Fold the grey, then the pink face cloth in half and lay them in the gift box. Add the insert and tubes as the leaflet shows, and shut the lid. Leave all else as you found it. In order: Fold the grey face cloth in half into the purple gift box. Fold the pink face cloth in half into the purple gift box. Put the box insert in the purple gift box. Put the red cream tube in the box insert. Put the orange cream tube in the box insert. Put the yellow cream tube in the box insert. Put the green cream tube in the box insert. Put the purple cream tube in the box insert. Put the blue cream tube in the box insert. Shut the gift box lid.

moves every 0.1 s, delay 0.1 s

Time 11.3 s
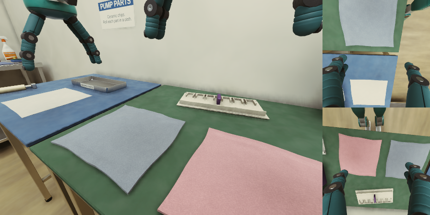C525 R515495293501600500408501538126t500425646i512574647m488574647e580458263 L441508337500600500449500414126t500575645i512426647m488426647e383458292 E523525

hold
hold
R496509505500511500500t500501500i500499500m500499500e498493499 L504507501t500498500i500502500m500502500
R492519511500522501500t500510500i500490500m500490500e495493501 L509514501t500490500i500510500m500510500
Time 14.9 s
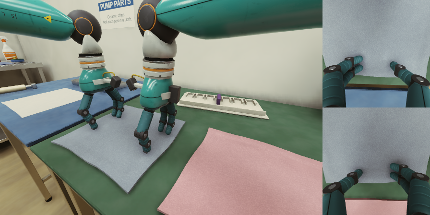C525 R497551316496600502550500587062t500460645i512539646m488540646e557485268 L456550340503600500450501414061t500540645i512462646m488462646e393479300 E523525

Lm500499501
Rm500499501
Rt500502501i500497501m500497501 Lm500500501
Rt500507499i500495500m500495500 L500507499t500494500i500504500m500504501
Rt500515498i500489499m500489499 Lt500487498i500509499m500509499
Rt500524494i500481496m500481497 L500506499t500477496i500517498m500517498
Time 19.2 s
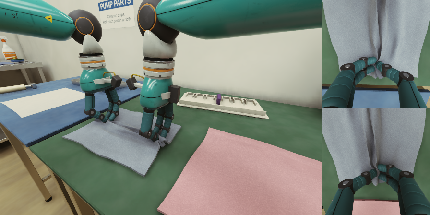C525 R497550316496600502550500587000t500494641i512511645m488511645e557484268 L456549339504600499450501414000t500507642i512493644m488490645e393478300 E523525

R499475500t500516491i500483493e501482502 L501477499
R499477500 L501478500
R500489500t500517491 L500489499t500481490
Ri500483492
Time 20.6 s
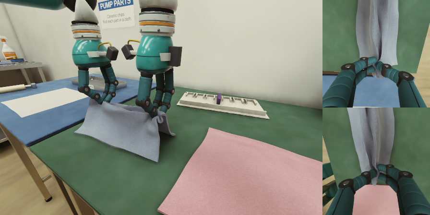C525 R497529316496600502550500587000t500493642i512510645m488510646e558471269 L457529339504600499450501414000t500507643i512493644m488491646e392469300 E523525

R514457497500496500500 L512455491500496501500e507481504
R520457496499493500500 L517457487499493501500e510481505
R525458495499492500500 L522458483499492500500
R529464494500491500500 L526464481500491500500
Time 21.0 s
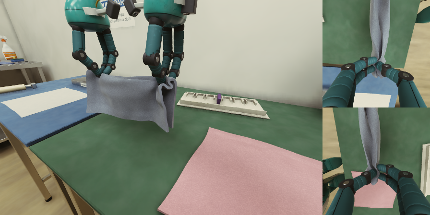C525 R504511314496600502544500590000t500493642i512510645m488510646e565462267 L463510334504600499456500410000t500507643i512494644m488491646e396461302 E523525

R534474493500489500500m500482491e528485491 L530474478500489501500
R539482492499487500500 L534482474500487501500
R543490491499485499500 L537490471500485500500
R545497491500484499500 L540496469499484500500
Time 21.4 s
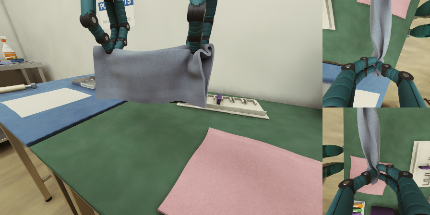C525 R519500311496600501527500596000t500493642i512510645m488509645e579458263 L476499324503600500472501404000t500507643i512494644m488491646e406458307 E523525

R546499491500483500500 L541499468499484500500
R547501491499484500500 L541500468500483500500
R546500491499484500500 L541501469500483500500m500519491
R542500491500487499500e528498480 L537501472500487500500
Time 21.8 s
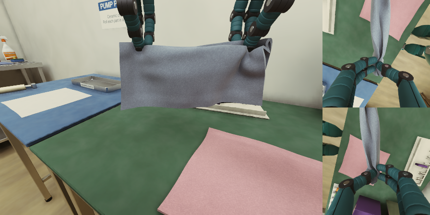C525 R539500307496600500503500600000t500493642i512509645m488509645e594460255 L495498311504600500496501400000t500507643i512494644m488491645e423457312 E523525

R534501493e522491481 L528500478
R523500496e515490486 L517500486500498500500t500480489
R511499499499500500500e507494493 L507500494
R503501500
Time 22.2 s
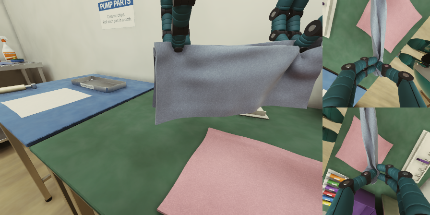C525 R551500305496600500495500600000t500493642i512509645m488509645e601457249 L506498302504600501505501400000t500507643i512494644m488492646e433457313 E523525

Lm500519490
Li500516492m500520490
hold
hold
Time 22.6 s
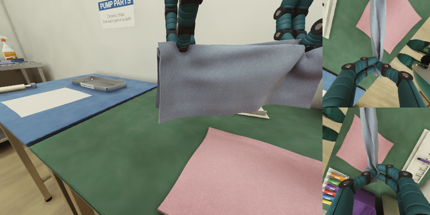C525 R552499305496600499494500600000t500493642i512509645m488509645e601456249 L506498302504600501505501400000t500507643i512494644m488491646e433457313 E523525

B501499498
B502495492
B503489484
B505484476
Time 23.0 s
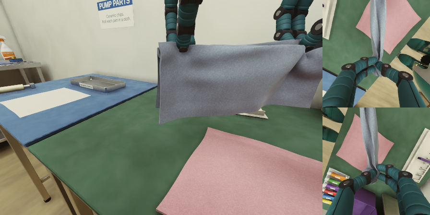C525 R552499305496600499494500600000t500493642i512509645m488509645e602456248 L506498302504600501505501400000t500507643i512494645m488492646e435457314 E523525

B507479469
B508475463
Lt500480488 B509472458
B510469453
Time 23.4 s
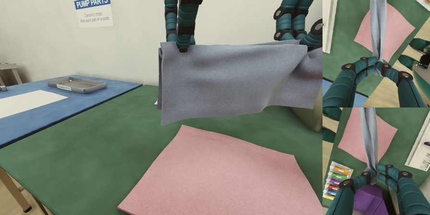C525 R552499305496600499494500600000t500493642i512509645m488509645e603456247 L506498302504600501505500400000t500507643i512494645m488492646e437457314 E523525

Rt500519490 B511466449
B511463446
B512462443
Rm500482491 B512462442
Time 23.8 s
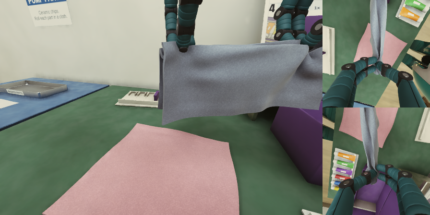C525 R552499305496600499494500600000t500493642i512509645m488509645e604456246 L506498302504600501505500400000t500507643i512494645m488492646e438457314 E523525

Ri500483491 B511463445
Rt500519489 B511465447
Rm500481491 B510466449
B510469453
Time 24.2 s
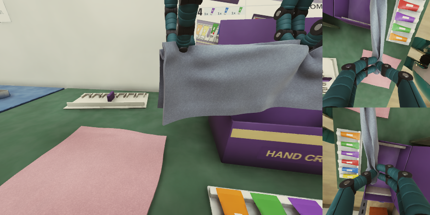C525 R552499305496600499494500600000t500494642i512509645m488509646e603456247 L506498302504600501505501400000t500507643i512494645m488493646e437457314 E523525

B509472458
B508476464
B506480470
B505486478
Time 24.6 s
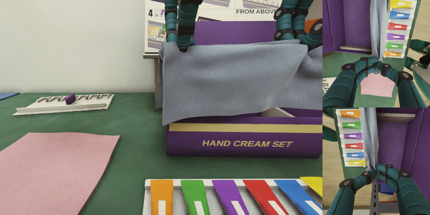C525 R552500305496600499494500600000t500494642i512509645m488509646e602457248 L506498302504600501505501400000t500507643i512494645m488493646e435457314 E523525

B503491485
B502496493
hold
hold
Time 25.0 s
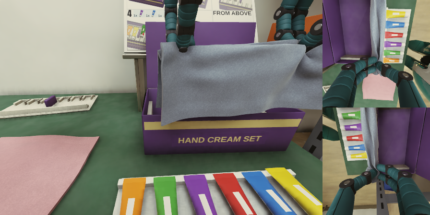C525 R552500305496600499494500600000t500494642i512509645m488509646e600457249 L506498302504600501505501400000t500507643i512493645m488493646e433457313 E523525

hold
hold
hold
hold
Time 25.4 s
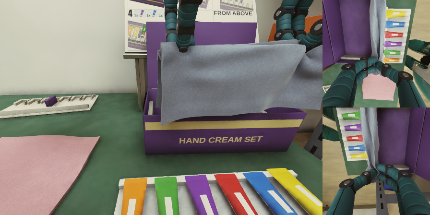C525 R552499305496600499494500600000t500494642i512509645m488509646e601457249 L506498302504600501505501400000t500507643i512493645m488493646e433457313 E523525

hold
R500500500500500500500 L500500500500500500500
hold
hold
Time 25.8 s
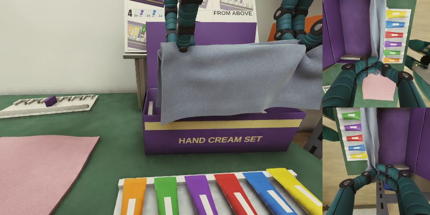C525 R552499305496600499494500600000t500494642i512509645m488509646e601457249 L507498302504600501506501400000t500507643i512494645m488493646e433457313 E523525

hold
hold
hold
hold
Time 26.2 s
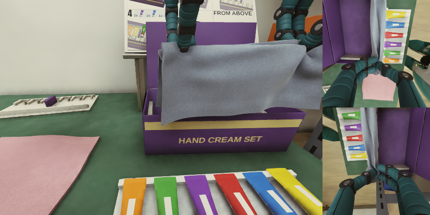C525 R552499305496600499494500600000t500494642i512509645m488509646e601457249 L506498302504600501506501400000t500507643i512494645m488493646e433457313 E523525

hold
hold
hold
hold
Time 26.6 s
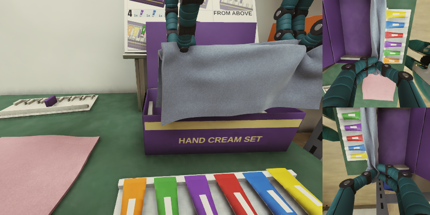C525 R552499305496600499494500600000t500494642i512509645m488509646e601457249 L506498302504600501506501400000t500507643i512494645m488493646e433457313 E523525

hold
hold
hold
R503516497501501500500 L501516497
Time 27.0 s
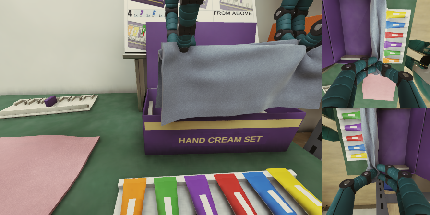C525 R552499305496600499494500600000t500494642i512509645m488509646e601457249 L506498302504600501506501400000t500507643i512494645m488493646e433457313 E523525

R506532495 L503532496501501500500
R506538500502501500500 L504538501502501500500
R505533510504501500500 L503534509503501500500
R502530522505501500500 L500531520504501500500
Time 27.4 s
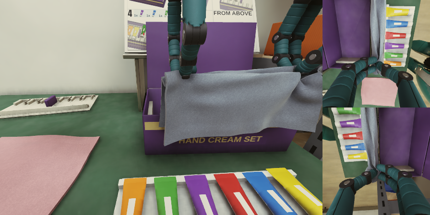C525 R553512304496600502495498600000t500494642i512509645m488509646e604464247 L508510302504600503505503400000t500507643i512494645m488493646e434464314 E523525

R500528531505501500500 L498528531505500500500
R500527534507500500500 L498527535507500500500
R500528533508500500500i500482491 L498528533508501500500
R501528530510500500500 L498529529509501500500
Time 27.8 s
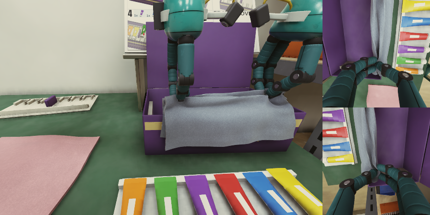C525 R553524317495599510495490599000t500494642i512509645m488510646e599471251 L508522315504599511505511401000t500507643i512494645m488493646e432469314 E523525

R500530528511501500500e495515503 L497531528510500501500
R500529527511501500500 L498530526511500500500
R501528526510500500500 L498529525510500500500
R501527522509500500500 L498527522509500500500
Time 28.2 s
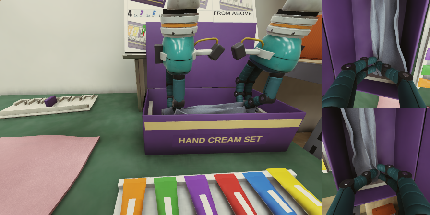C525 R553536329495597524495476597000t500494642i512509645m488510646e597478253 L507535327503597525505525403000t500507643i512493645m488493646e431475314 E523525

R501523518508500500500 L497524518508500501500
R501522516507500500500 L497523516507500501500
R501520515507501500500t500518490 L498522514506500500500
R502513510t500511494i500489494m500487493 L498514509504501500500t500487493i500510495m500512494
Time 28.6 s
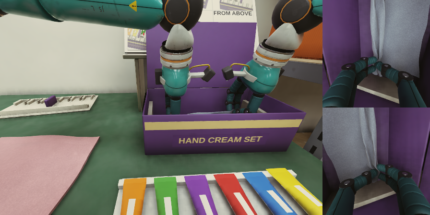C525 R552546337494594534495466594000t500494642i512509645m488510646e594485254 L506545335502594535505535406000t500507643i512493645m488493646e432480314 E523525

Rt500497500i500500499m500499498 L498505504t500501499i500498499m500499498
R502500501501500500500t500487503i500509501m500508500 Lt500512502i500489501m500490500
Rt500486504i500510501m500509501 Lt500514503i500489502m500489501
Rt500486504i500509501m500509501 L498501501t500514503i500489501m500490501
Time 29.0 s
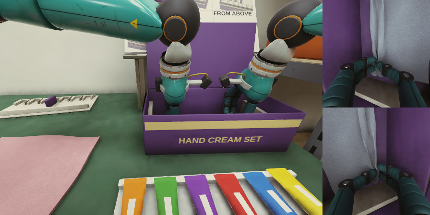C525 R553548339494593537496463593008t500488643i512513646m488513646e594485253 L506547336502593537504537407008t500512643i512487645m488487645e432480314 E523525

R499501500t500489503i500504501m500504501 Lt500511503i500495501m500495501
Rt500490502i500501500m500501500 Li500499500m500499500
Rt500491502 Lt500508502
Ri500499500 Lt500502501i500502500m500502500
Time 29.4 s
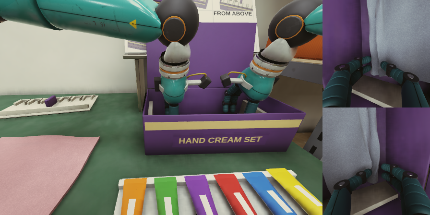C525 R553547339494593537496463593021t500481645i512519647m488519647e594485253 L506546337502593537504537407021t500518644i512481647m488481646e432480314 E523525

Lt500497500i500504499m500504499
Lt500495499i500504499m500504499
Rt500493503 Li500504499m500504499
Lt500499500i500502500m500502500
Lt500501501
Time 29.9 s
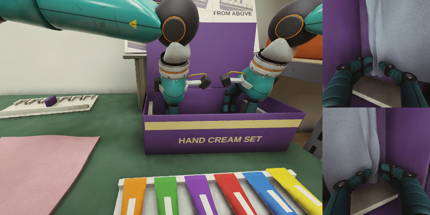C525 R553547339494593537496463593021t500480645i512518647m488519647e594485253 L506547336502593537504537407011t500513643i512485646m488485646e432480314 E523525

R499498498499500500500t500493502 L500495499t500502501i500499500m500499500
R499483494497500500500 L501481495498500500500t500502501
R499467489495500500500 L502466489494500500500t500502501m500499500
R499457482491500500500t500499500e504471502 L502457481489500500500t500504501i500498501m500497501
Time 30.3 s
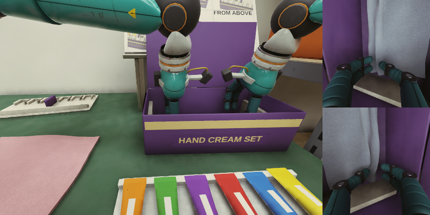C525 R553540336495594533496466594027t500474647i512518647m488519647e595481253 L506539334503594533504533406014t500515644i512484646m488484646e431476314 E523525

R498458476486500499500t500499499i500506500m500506500 L500458475485500500500t500509501i500493501m500493501
R494461473483500499500t500491498i500515500m500514500 L494462473484500500500t500517501i500485501m500485501
R487467473484500500500t500485499i500520500m500519500 L485469474485500500500t500522500i500479500m500479500
R473479475489500500500 L471481478490500500500t500517500i500483500
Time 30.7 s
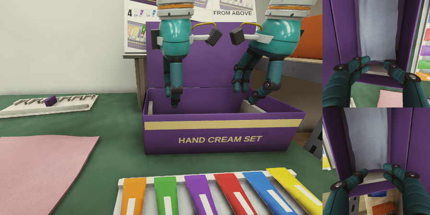C525 R550523325495599513496487599046t500467646i512530647m488530647e594470255 L504523322504599512504512401042t500531646i512472647m488472647e428469314 E523525

R460491478495501500500 L459492481
R451498481497501500500m500504500 L450499483498501500500
R447500482497501500500e477497513 L447501484497501500500m500498500
R447501482 L448502485
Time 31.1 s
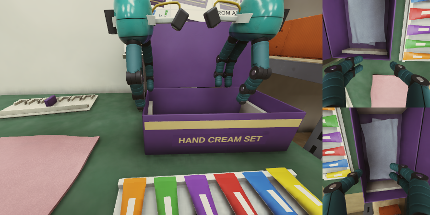C525 R531521316496600507497493600062t500460646i512539647m488538647e587468260 L484521314504600508503508400061t500540645i512462647m488462646e408466308 E523525

R447501482498501500500 L448502485498501501500
R448503482 L448502484497501501500
R447502483498501501500 L448501484497501500500e450478461
R447502482498501501500 L447501485
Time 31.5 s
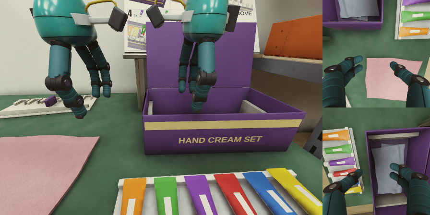C525 R509521308496600505498495600062t500460646i512539647m488539647e574468265 L462521307504600505501505400062t500540645i512462647m488461646e386460294 E523525

R447501482498501500500 L447502484498500500500
R447501482498501500500 L448502484497500500500
R448502482498501500500 L448501485497501500500
R449502483e458497505 L449501485
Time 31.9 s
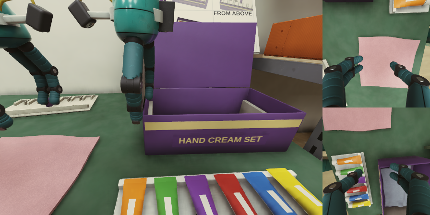C525 R486522300497600502500498600062t500460646i512539647m488539647e557469269 L439522300504600502500502400062t500540645i512462647m488461646e370447270 E523525

R449504483498501501500e457497502 L450503485498501500500
R451509483 L452507486
R454516485 L454514487499500500500
R459528486500500500500 L457525487e501487470
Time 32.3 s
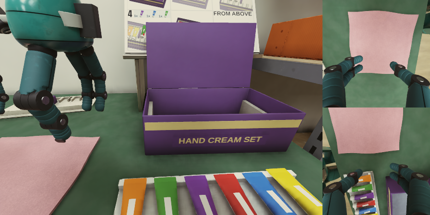C525 R465526293496600500501500600062t500460646i512539647m488539647e538469269 L418526293504600500499500400062t500540645i512462647m488461646e367434248 E523525

R465533489 L463530489
R476527492 L475525493
R486516495 L485516496
R493508498 L493508498
